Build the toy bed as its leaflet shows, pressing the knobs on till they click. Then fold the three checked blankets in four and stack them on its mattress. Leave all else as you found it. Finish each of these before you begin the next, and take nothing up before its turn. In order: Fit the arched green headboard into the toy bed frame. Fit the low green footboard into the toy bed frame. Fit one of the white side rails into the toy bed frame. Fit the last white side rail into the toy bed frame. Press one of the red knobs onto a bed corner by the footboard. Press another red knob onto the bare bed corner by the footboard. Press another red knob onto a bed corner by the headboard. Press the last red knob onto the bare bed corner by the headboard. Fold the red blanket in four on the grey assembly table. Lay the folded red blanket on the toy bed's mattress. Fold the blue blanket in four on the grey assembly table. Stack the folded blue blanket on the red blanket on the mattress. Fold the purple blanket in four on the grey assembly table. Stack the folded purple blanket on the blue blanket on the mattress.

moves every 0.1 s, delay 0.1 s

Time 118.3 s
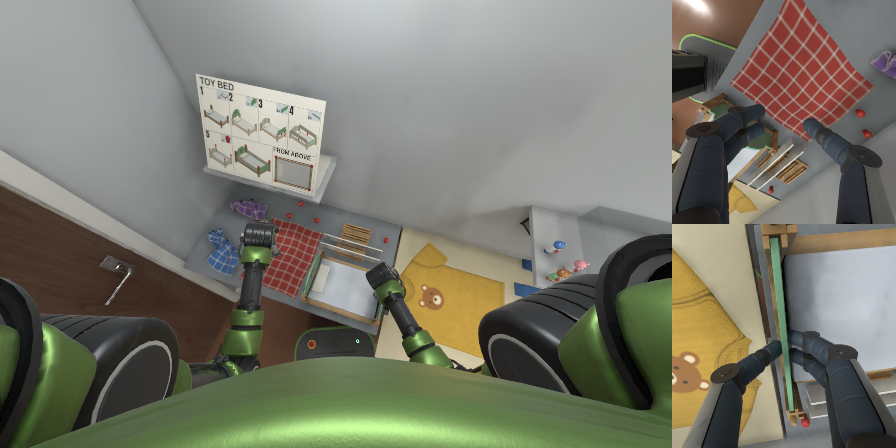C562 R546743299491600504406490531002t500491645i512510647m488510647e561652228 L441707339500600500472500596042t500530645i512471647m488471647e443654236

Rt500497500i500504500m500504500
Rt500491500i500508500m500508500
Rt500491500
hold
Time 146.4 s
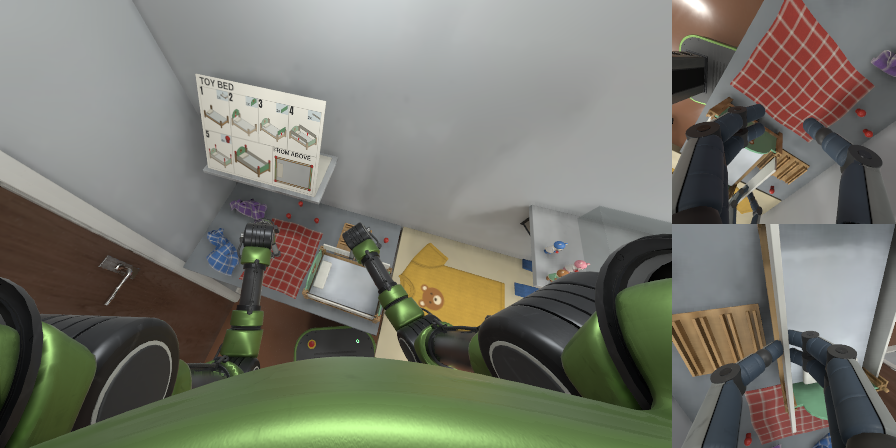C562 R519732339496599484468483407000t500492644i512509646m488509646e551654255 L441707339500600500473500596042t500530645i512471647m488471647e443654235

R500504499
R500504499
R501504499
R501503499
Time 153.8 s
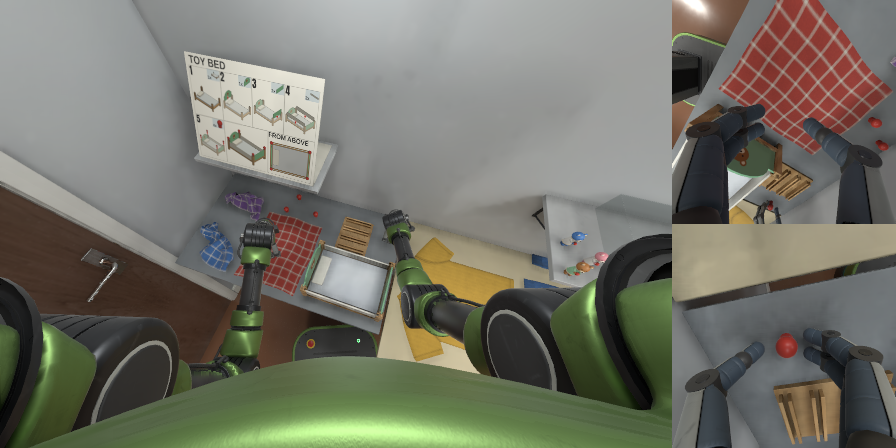C562 R564741368500600500459500409042t500470645i512529646m488529647e557648273 L446704337500600500473500596042t500530645i512471647m488471647e447651234

Rt500501500i500499500m500498500
Rt500504500i500495500m500495500
hold
Rt500504500i500495500m500495500
Rt500504500i500495500m500495500
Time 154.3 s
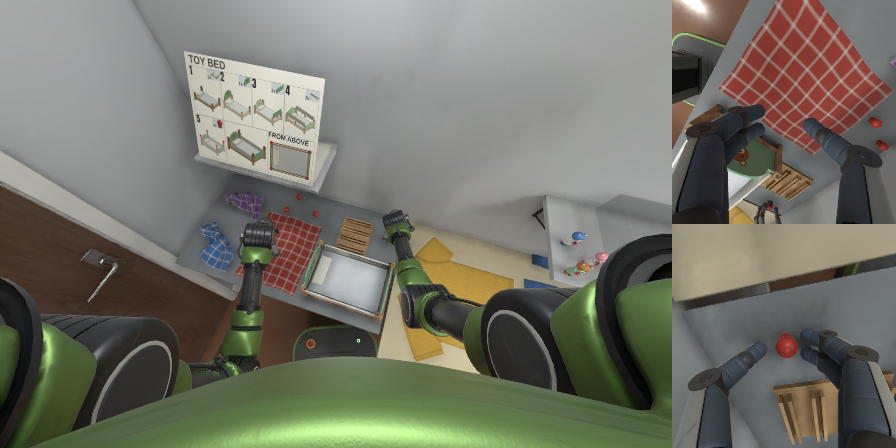C562 R564741368500600500459500409035t500473645i512525646m488525647e557648273 L446704337500600500473500596042t500530645i512471647m488471647e447651234

Rt500504500i500496500m500495500
Rt500504500i500496500m500495500
Rt500504500i500496500m500495500
Rt500504500i500496500m500495500
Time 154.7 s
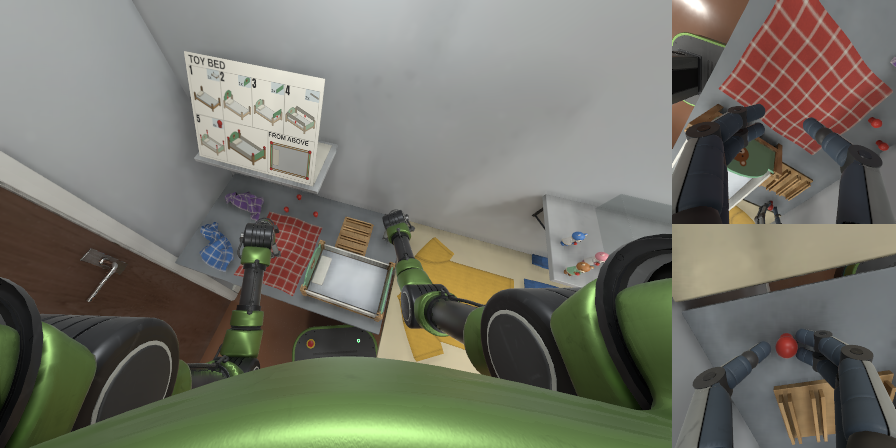C562 R564741368500600500459500409026t500477645i512521646m488520647e557648273 L446704337500600500473500596042t500530645i512471647m488471647e447651234

Rt500504500i500496500m500495500
Rt500504500i500496500m500495500
Rt500504500i500496500m500495500
Rt500499500i500495500m500500499
Rt500510496i500493497m500492496
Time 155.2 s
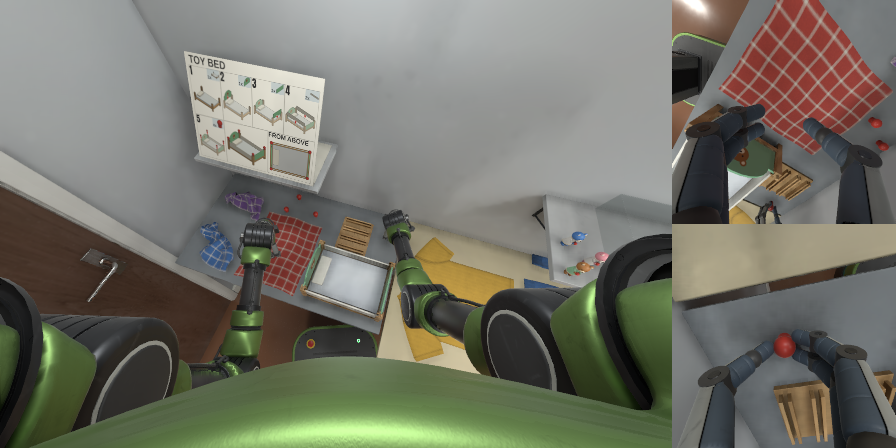C562 R564741368500600500459500409018t500481645i512517647m488515647e557648273 L446704337500600500473500596042t500530645i512471647m488471647e447651234

Rt500524488i500482492m500480491
Rt500533482i500476488m500475488
Rt500526487i500480491m500479491
hold
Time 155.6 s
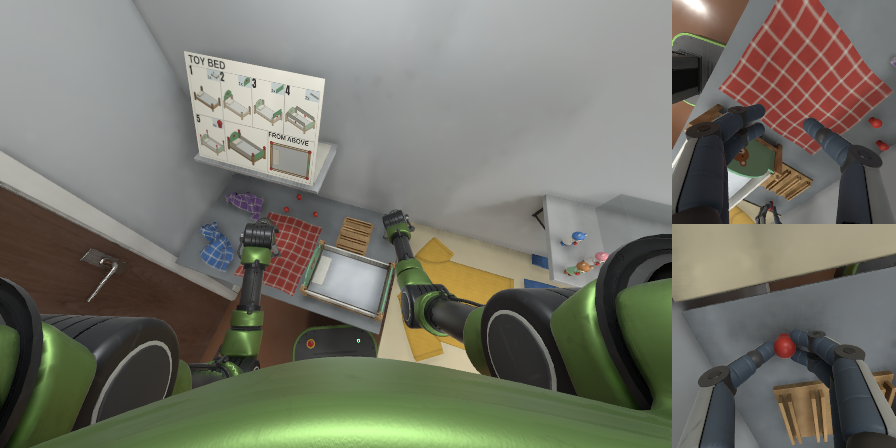C562 R564741368500600500459500409014t500483644i512515646m488514646e557648273 L446704337500600500473500596042t500530645i512471647m488471647e447651234

Rt500525487i500479490m500478490
Rt500526487i500478490m500477490
Rt500527486i500478489m500477489
Ri500477489m500476489
Rt500528485
Rt500529484i500476488m500475488
R500494499i500475488
R500486499t500530483i500474487m500474487
R499473498m500473487
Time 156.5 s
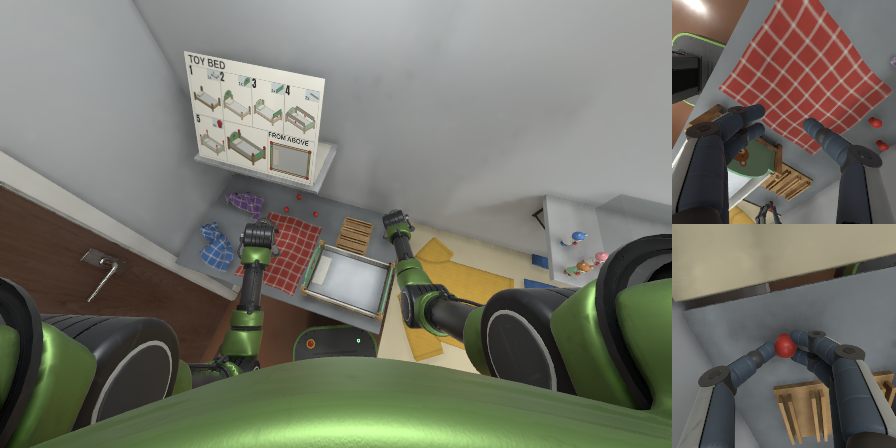C562 R564741368500600500459500409013t500484644i512515646m488514646e557648273 L446704337500600500473500596042t500530645i512471647m488471647e447651234

R499461497t500531482i500473486m500473486
R497454487m500472486
R495451473t500532481i500472485m500472485
R493451461t500533480i500471484m500471484
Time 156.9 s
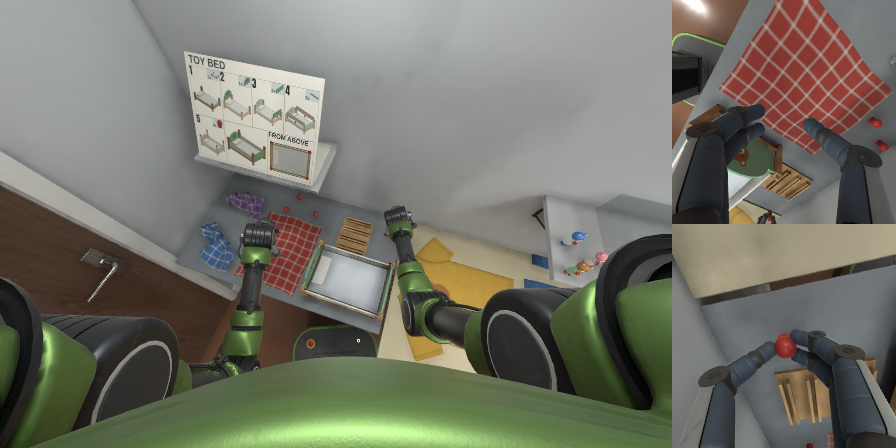C562 R563731367500600501459500409013t500484643i512515646m488514646e557649268 L446704337500600500473500596042t500530645i512471647m488471647e447651234

R492452454
R491453451
R491454450
R490461448
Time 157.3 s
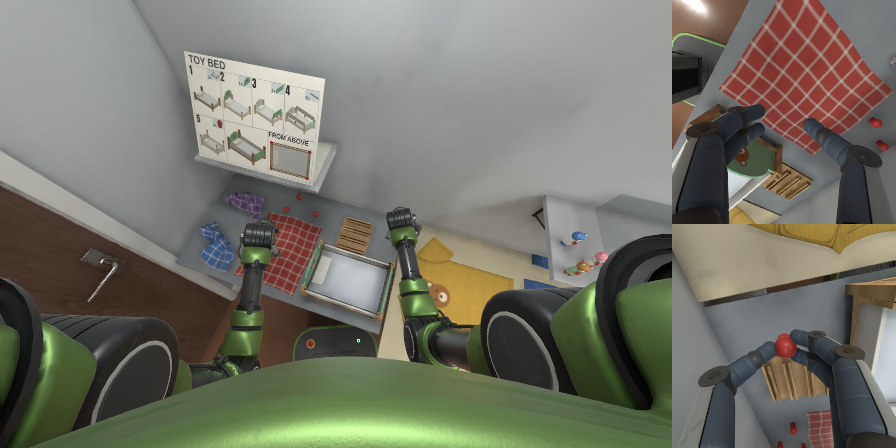C562 R561716355500600501459501409013t500484643i512515646m488514646e557651253 L446704337500600500473500596042t500530645i512471647m488471647e447651234

R489470444499500500500
R488482440498500501500
R487491436
R486497435498500501500
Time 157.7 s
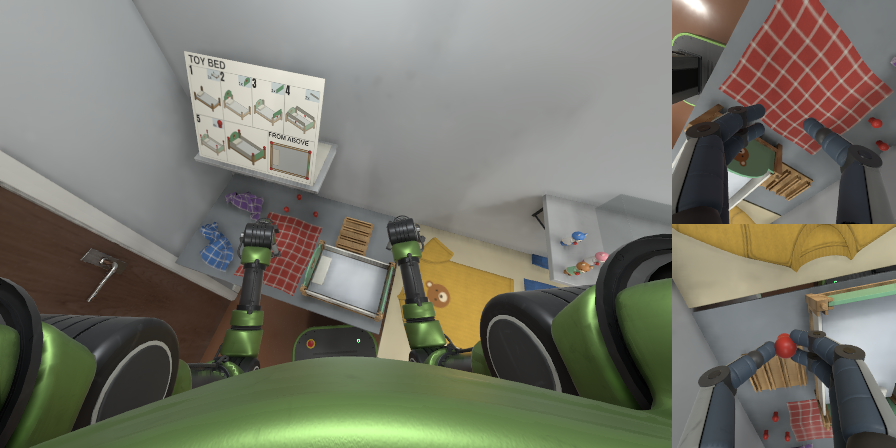C562 R558706339500600500459500409013t500484643i512515646m488514646e559651236 L446704338500600500473500596042t500530645i512471647m488471647e447651234

R485500433498500501500
R485501434498500501500
R486501434498500501500
R486501434498500501500
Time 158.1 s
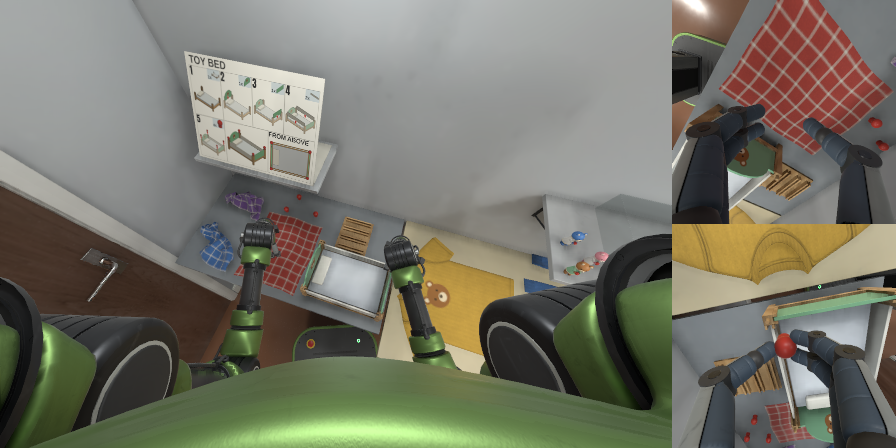C561 R553705319499600499459498409013t500484643i512515646m488514646e564647219 L446704338500600500473500596042t500530645i512471647m488471647e447651235

R486501434498500502500
R486502434498500502500
R486502434498500502500
R487504439498500501500
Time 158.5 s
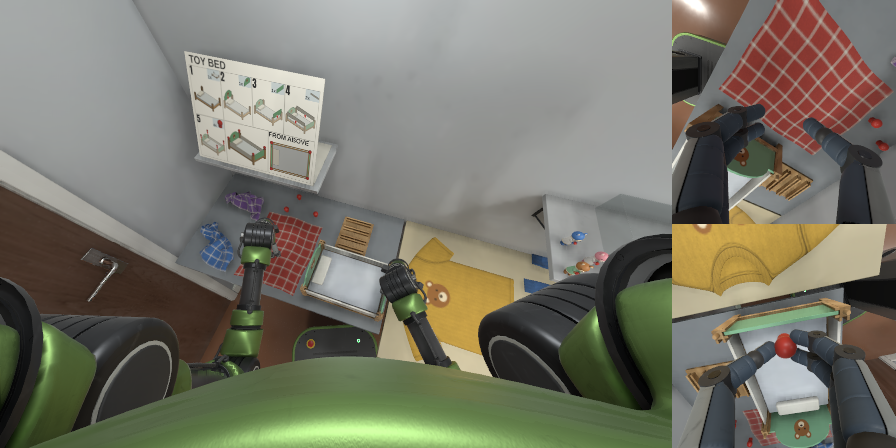C561 R548706299498600497459496409013t500484643i512515646m488513646e575639206 L446704338500600500473500596042t500530645i512471647m488471647e447651235

R489507448498500501500
R492512462
R494515475t500532481i500470483
R496514485
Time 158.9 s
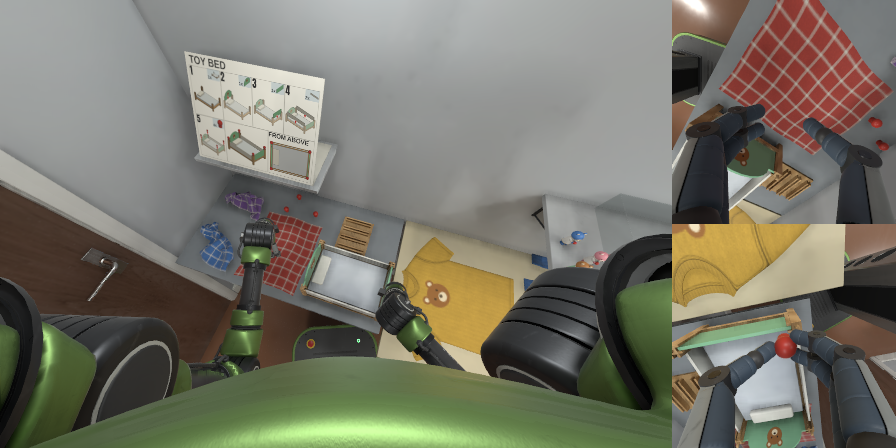C561 R545708282497600495459494409013t500484643i512515646m488513646e595633206 L446704338500600500473500596042t500530645i512471647m488471647e447651235

hold
hold
hold
hold
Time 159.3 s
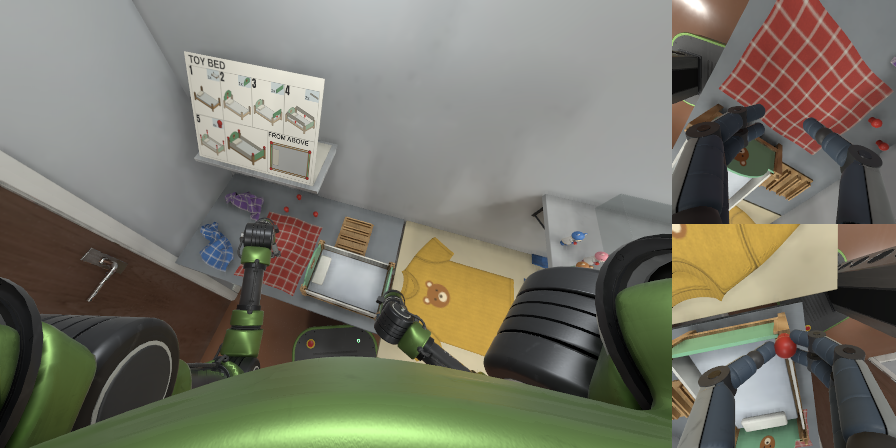C561 R544711278496600495459494409013t500484643i512515646m488513646e600632210 L446704338500600500473500596042t500530645i512471647m488471647e447651235

hold
R499501500
R498503500
R497504499
R497504499
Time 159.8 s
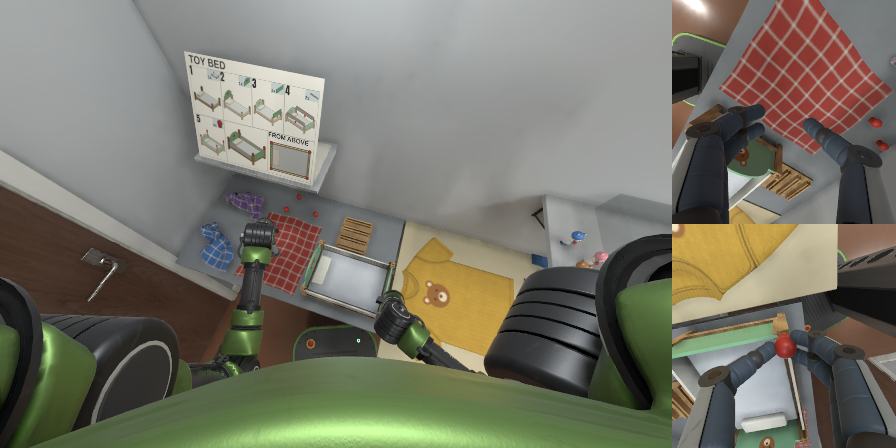C561 R543712279496600495459494409013t500484643i512515646m488513646e600632210 L446704338500600500473500596042t500530645i512471647m488471647e447651235

hold
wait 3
R500500499
R500501499
R500503499
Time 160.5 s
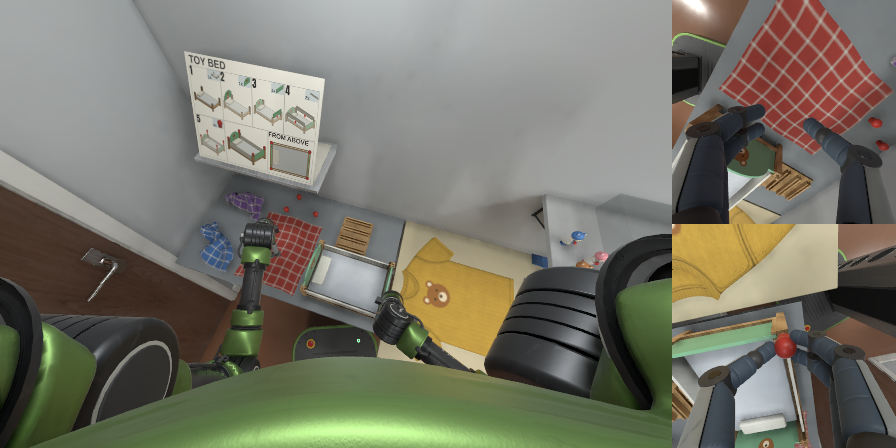C561 R543713278496600495459494409013t500484643i512515646m488513646e600633211 L446704338500600500473500596042t500530645i512471647m488471647e447651235

R500504500
R499504500
R499504500
R499504499
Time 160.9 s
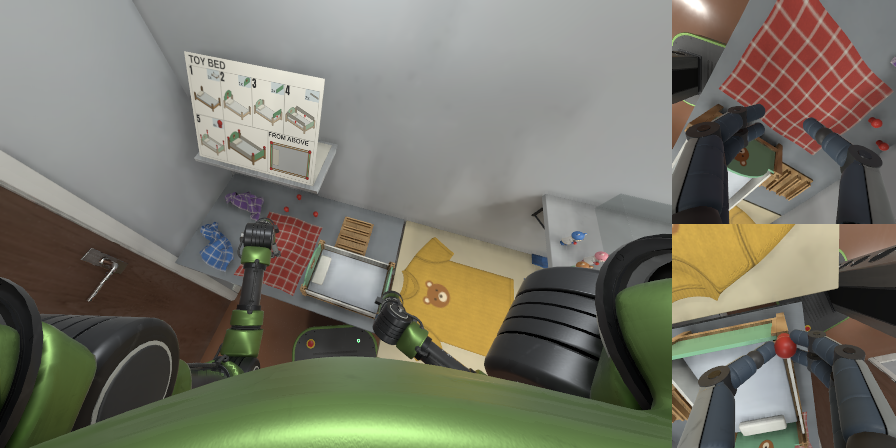C561 R543714278496600495459494409013t500484643i512515646m488513646e600633211 L446704338500600500473500596042t500530645i512471647m488471647e447651235

R500503499
Rt500532482i500470482
hold
hold
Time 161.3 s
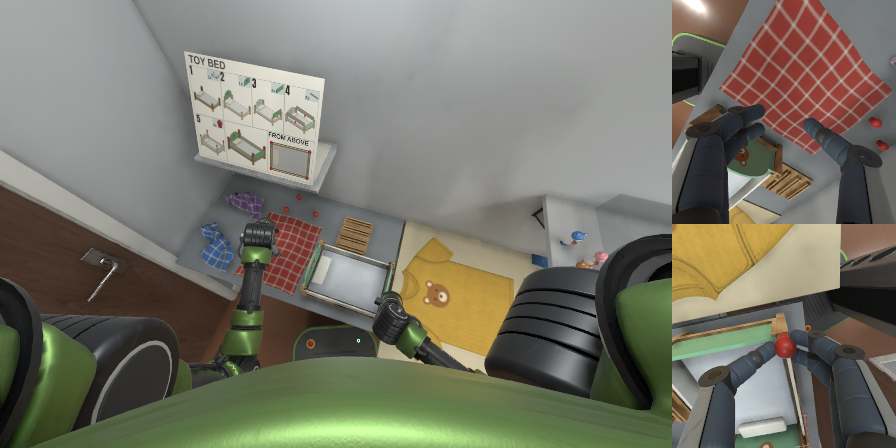C561 R543715278496600495459494409013t500484643i512515646m488513646e600633211 L446704338500600500473500596042t500530645i512471647m488471647e447651235

R500501500
R500502500
R500503500
R499504499
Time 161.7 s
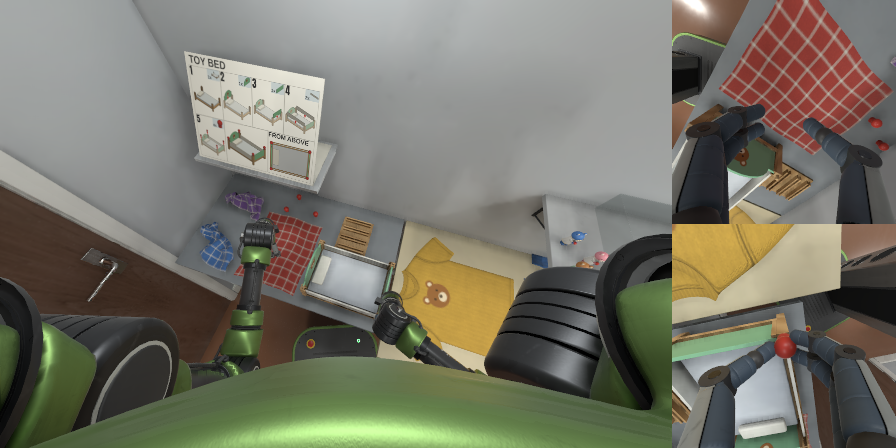C561 R543715278496600495459493409013t500484643i512515646m488513646e600633211 L446704338500600500473500596042t500530645i512471647m488471647e447651235

R499504499
R499504499
R500504499
R500505499
hold
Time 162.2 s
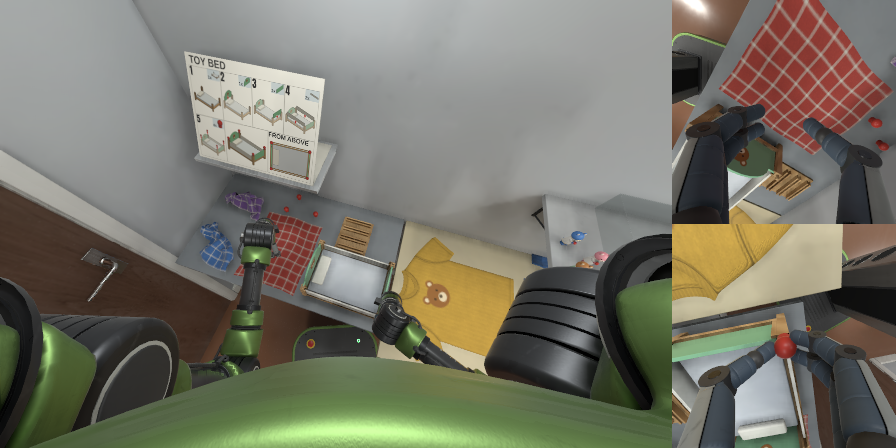C561 R543716279496600495459494409013t500484643i512515645m488513645e600633212 L446704338500600500473500596042t500530645i512471647m488471647e447651235

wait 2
R500505499
R500506499
R500507499
R500508499
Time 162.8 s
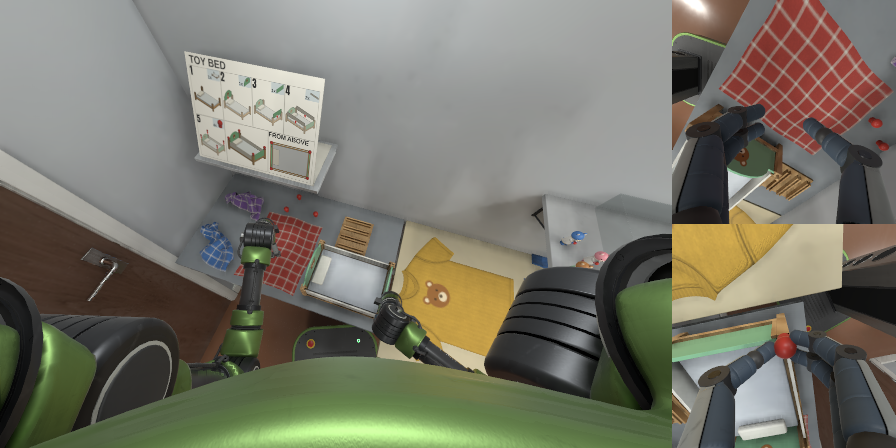C561 R543716279496600495459494409012t500484643i512515645m488513645e600633212 L446704338500600500473500596042t500530645i512471647m488471647e447651235

hold
R500508499t500533480i500472487m500472486
hold
hold
hold
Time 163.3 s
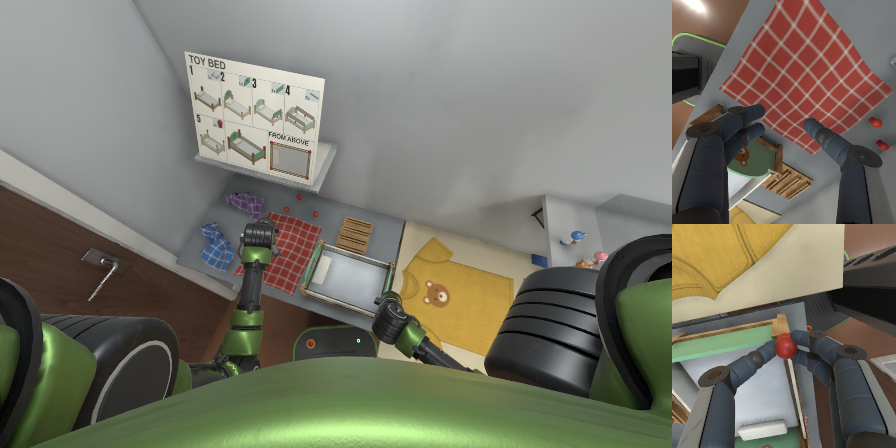C561 R543717279496600495459494409012t500485643i512515645m488513645e599633212 L446704338500600500473500596042t500530645i512471647m488471647e447651235

R500507498
R500505498
R500503498
R500501498
R500499498
R500497498
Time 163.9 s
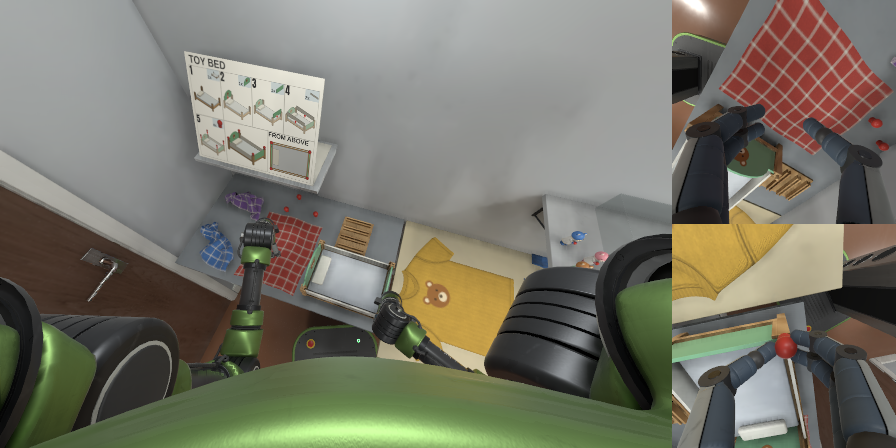C561 R543716279496600495459494409012t500485643i512515645m488513645e599633212 L446704338500600500473500596042t500530645i512471647m488471647e447651235

R500496498
R500495498
hold
hold
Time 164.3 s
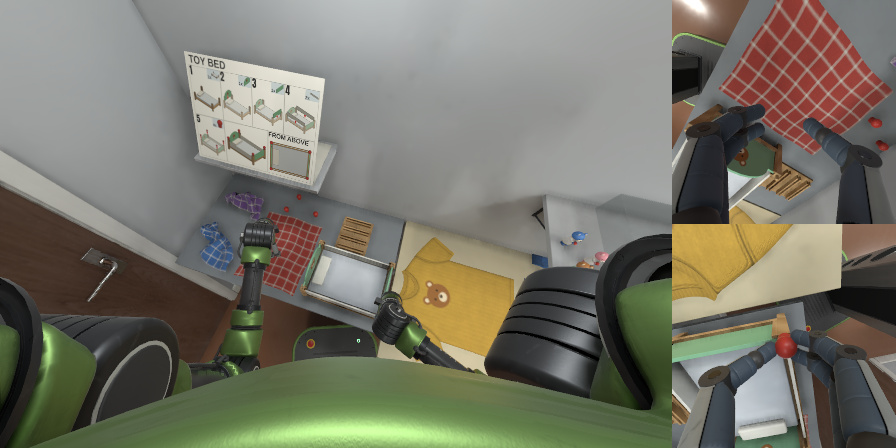C562 R543716278496600494459493409012t500485643i512516646m488513646e600633211 L446704338500600500473500596042t500530645i512471647m488471647e447651234

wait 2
R500499499
R500500499
R500501499
R500501499
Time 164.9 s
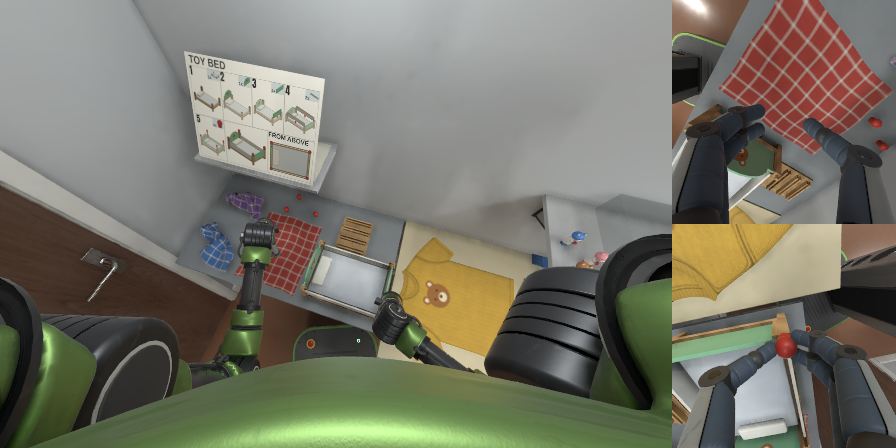C562 R543716278496600494459493409012t500485643i512516646m488513646e600633211 L446704338500600500473500596042t500530645i512471647m488471647e447651234

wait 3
Rt500525487i500477490m500477489
Rt500509496i500492497m500492497
Rt500499500i500501500m500501500
Rt500498500i500502500m500502500
Rt500497500i500503500m500503500
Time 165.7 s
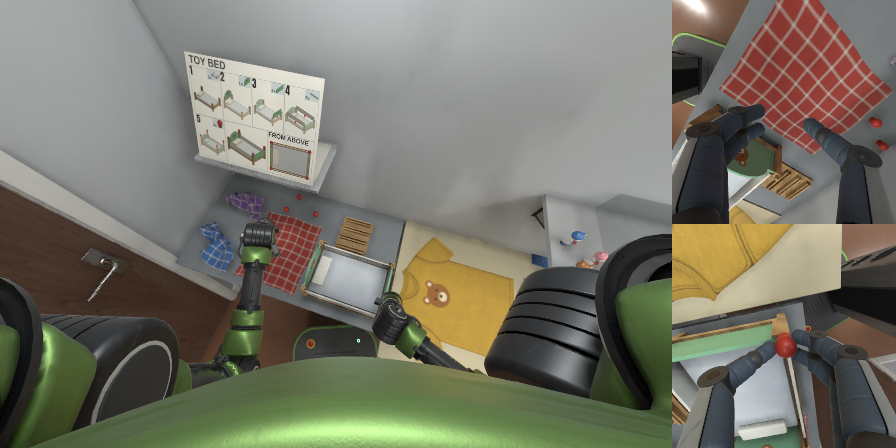C561 R543716278496600495459493409016t500483643i512517646m488515646e600633212 L446704338500600500473500596042t500530645i512471647m488471647e447651235

R500500500t500497500i500503500m500504500
Rt500488501i500511500m500514500
Rt500489502m500514500
Rt500492502i500508500m500510500
Rm500503500
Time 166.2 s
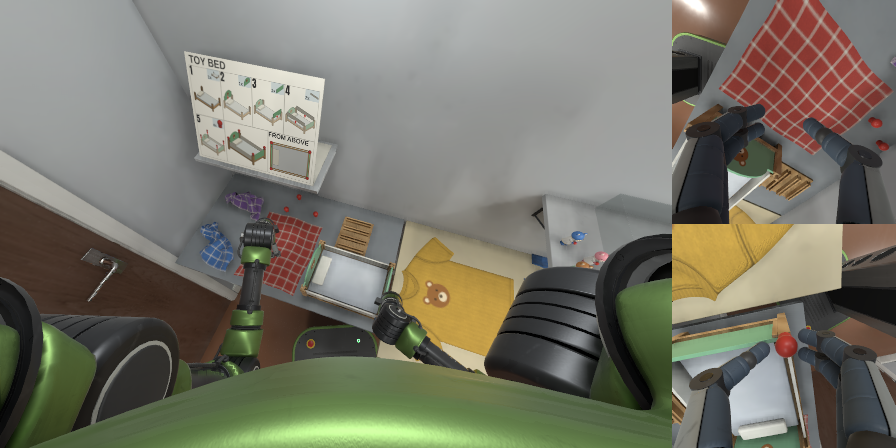C561 R543716279496600495459494409035t500473644i512526646m488526647e600633211 L446704338500600500473500596042t500530645i512471647m488471647e447651235

hold
Rt500499500
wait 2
R500492500
R500484501501500499500
R499473505502500498500
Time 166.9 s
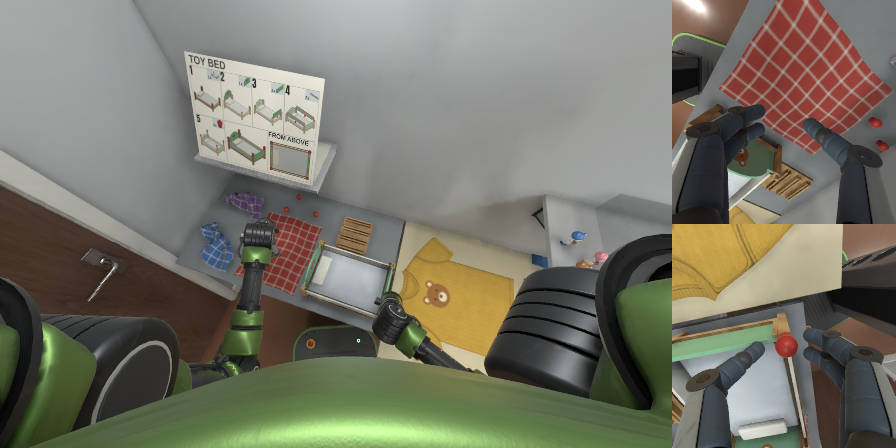C561 R543716279496600495459494409042t500470645i512529646m488529647e599633211 L446704338500600500473500596042t500530645i512471647m488471647e447651235

R498467511503499497500
R494471526504498497500
R491480541505496498500
R488490553505495498500
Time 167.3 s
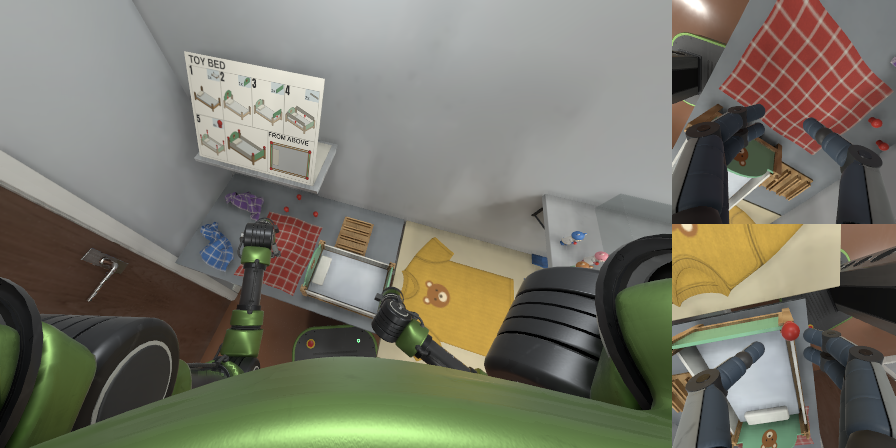C561 R542707282498600497460497408042t500470645i512529646m488529647e599633211 L446704338500600500473500596042t500530645i512471647m488471647e447651235

R487496559505495498500
R487498561506495498500
R487499561506495498500
R488499561506494498500
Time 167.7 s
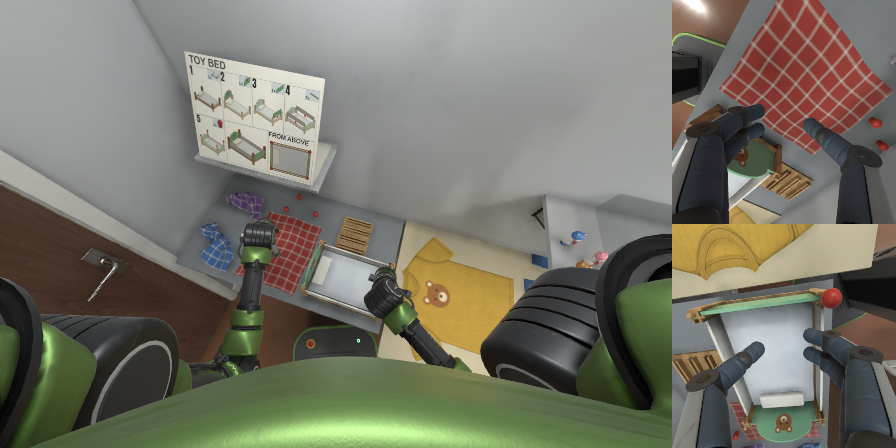C561 R539705299500600502465502407042t500470645i512529646m488529647e585640213 L446704338500600500473500596042t500530645i512471647m488471647e447651235

R488499561506494498500
R487499561506494498500
R487500560506494498500
R486502560506494498500
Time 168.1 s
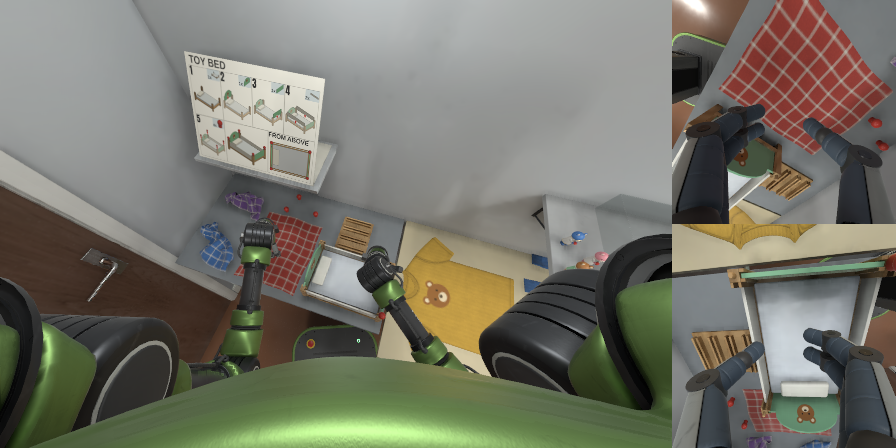C561 R535705317502600508470508405042t500470645i512529646m488529647e573646222 L446704338500600500473500596042t500530645i512471647m488471647e447651235

R487505560506494499500
R486509559505493499500
R486513558505491499500
R485515557505491499500
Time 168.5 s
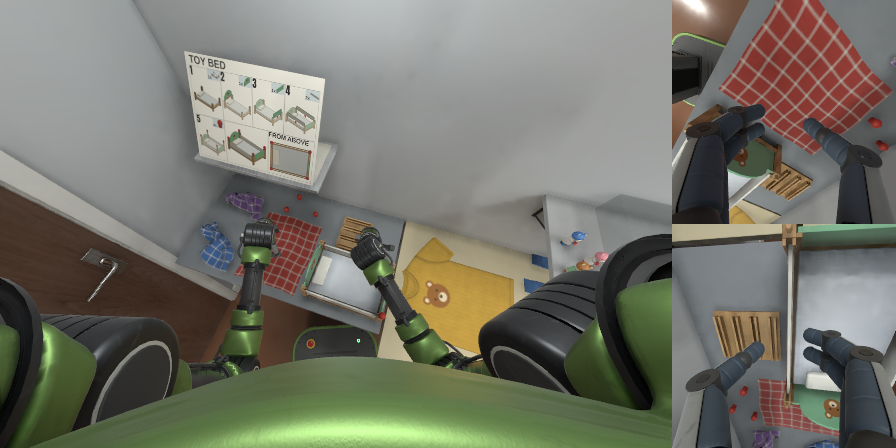C562 R531706336503599513477514404042t500470645i512529646m488529647e564650235 L446704338500600500473500596042t500530645i512471647m488471647e447651234

R485516556505490499500
R487515551504491500500
R489514545504492500500
R491511535503494500500
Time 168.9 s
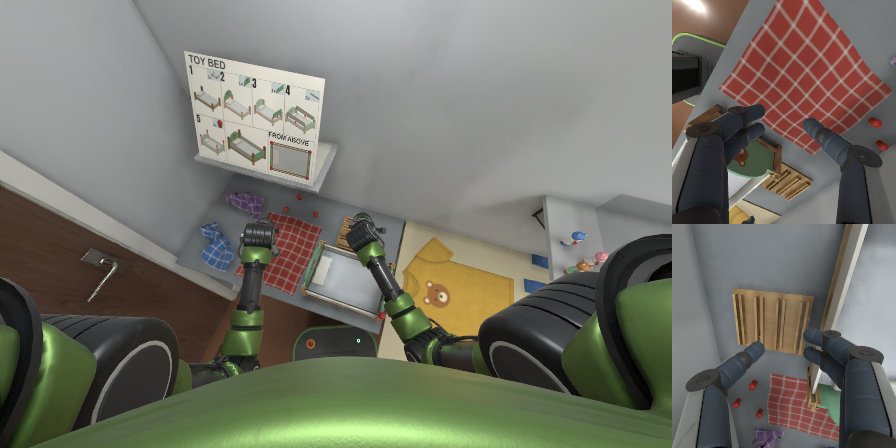C562 R527711354503598518487518403042t500470645i512529646m488529647e558651248 L446704338500600500473500596042t500530645i512471647m488471647e447651234

R494508526502496500500
R496504516
hold
R499500502
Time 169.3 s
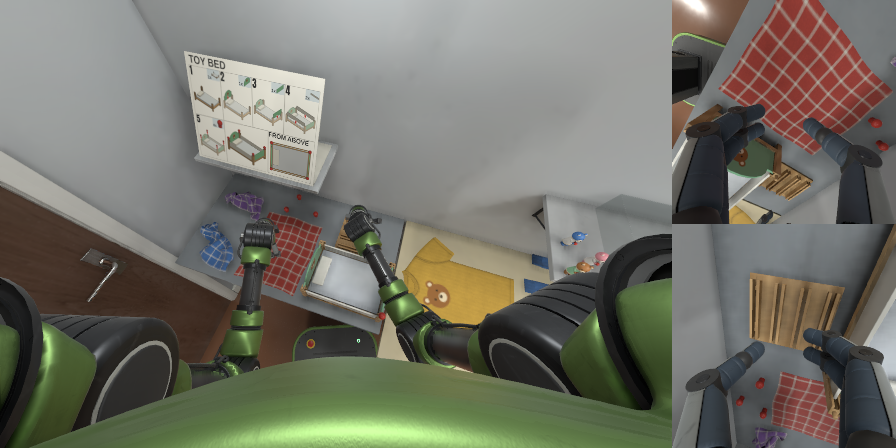C562 R524715363502598520492520402042t500470645i512529646m488529647e554651256 L446704337500600500473500596042t500530645i512471647m488471647e447651234

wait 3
R500499499
Re500506499 Le500506501
Re501510498 L500499499e500510501
Re501514498 Le500514501
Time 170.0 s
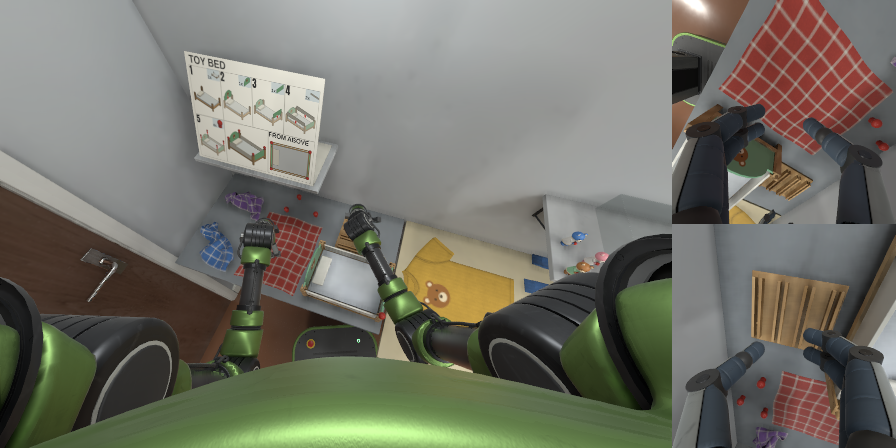C562 R524715364502598520492521402042t500470645i512529646m488529647e554651256 L446704337500600500473500596042t500530645i512471647m488471647e447651234

Re501516498 Le500516502
Re501519498 Le500519502
Re501522498 Le500522503
Re501525499 Le500525504
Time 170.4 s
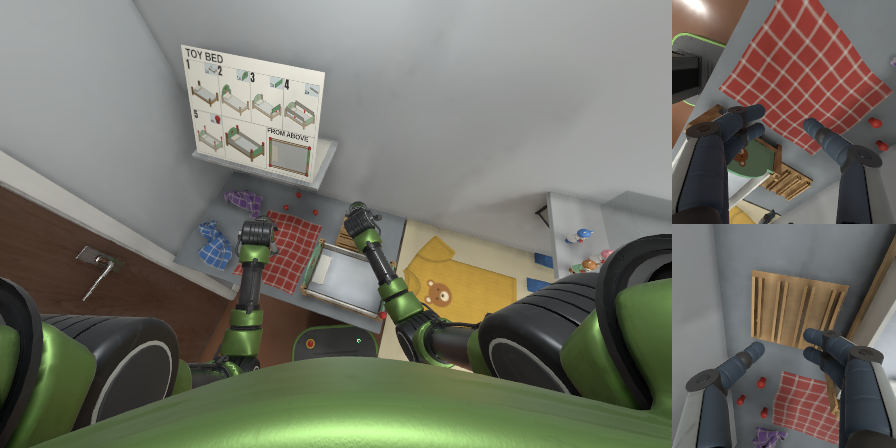C562 R523714366501598521495521402042t500470645i512529646m488529647e557655259 L446704337500600500470500596042t500530645i512471647m488471647e450655234

Re500527499 Le500527505
Re500528500 Le500529506
Re500529501 L500498500e500530507
Re500529501 Le500530508
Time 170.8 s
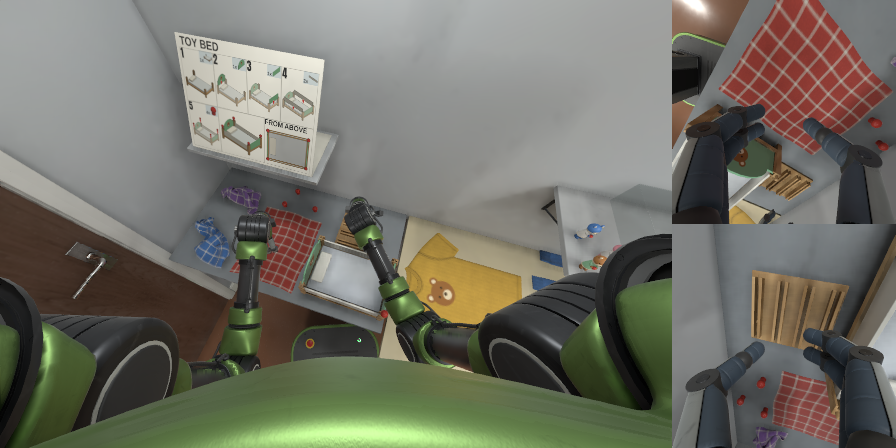C562 R522702369502598521493521402042t500470645i512529646m488529647e553651261 L444692342500600500473500596042t500530645i512471647m488471647e446651240

Re499529502 Le500530509
Re499529503 Le500530509
Re499529503 Le500530510
Re498529504 Le500530511
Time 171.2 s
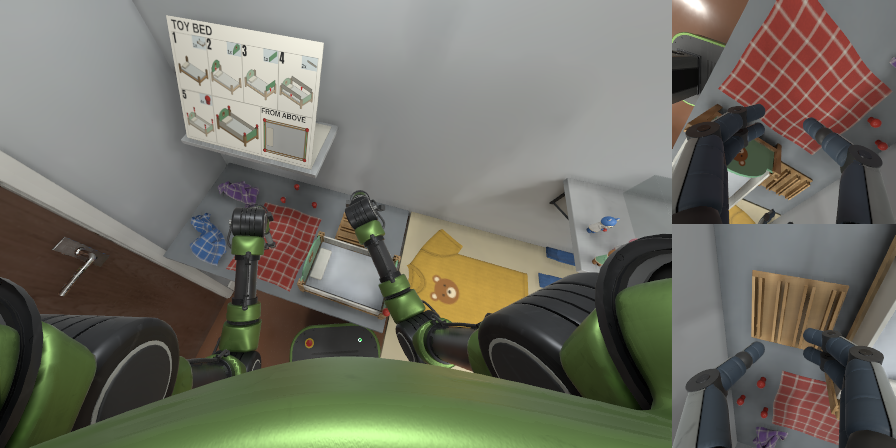C562 R517697366502598521493521402042t500470645i512529646m488529647e547655258 L439686340500600500473500596042t500530645i512471647m488471647e441655240

Re498529505 L500500499e500530512
Re498529506 Le500530512
Re498527506 Le500528512
Re498524506 Le500524512
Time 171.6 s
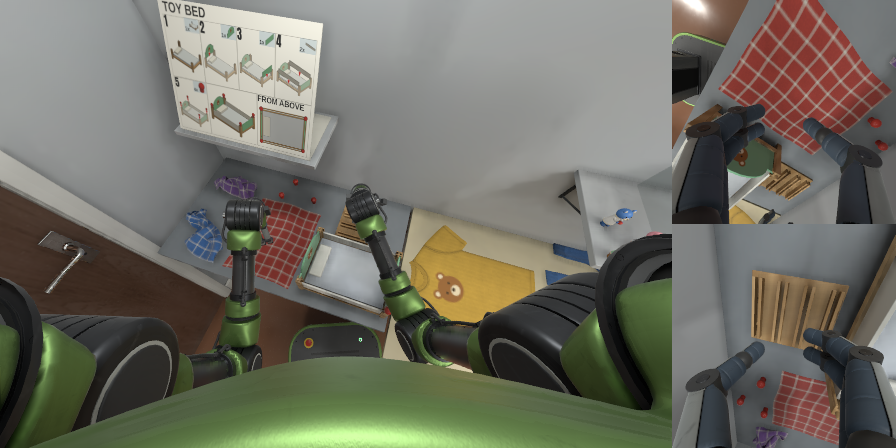C561 R517686365502598521493521402042t500470645i512529646m488529647e547652258 L439675338500600500473500596042t500530645i512471647m488471647e441653241

Re498520505 Le500520511
Re498516504 L501500499e500517509
R500500499e499513503 L501500499e500513507
Re499510503 Le500510506
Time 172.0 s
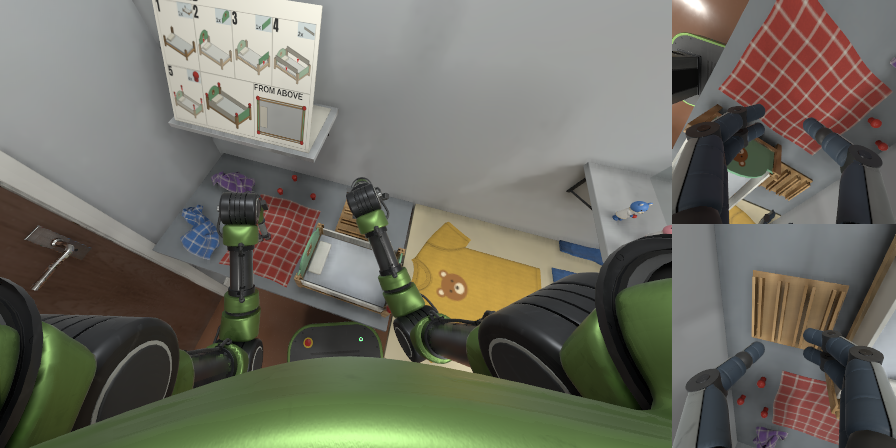C561 R521681368501598521494521402042t500470645i512529646m488529647e552655263 L443671340500600500472500596042t500530645i512471647m488471647e447656247

hold
hold
hold
hold
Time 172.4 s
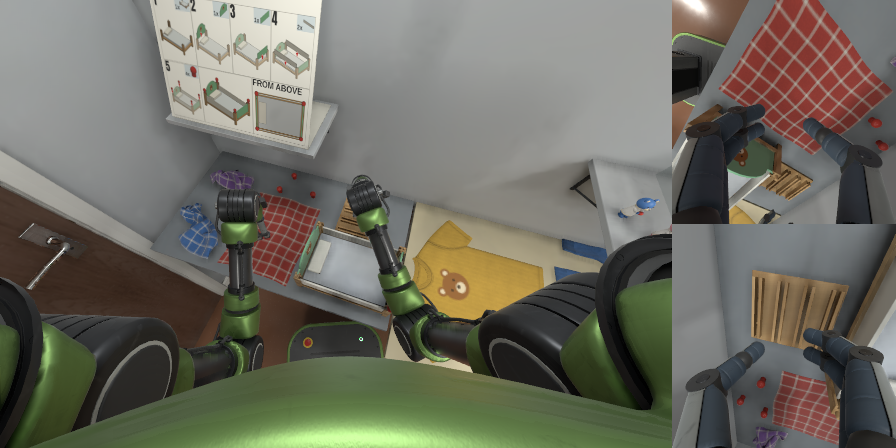C562 R519674364502598521493521402042t500470645i512529646m488529647e548650260 L441664337500600500473500596042t500530645i512471647m488471647e443651245

R497504502500499500500
R493509505
R487516510501498500500
R481522514501498500500
R476527518501497500500
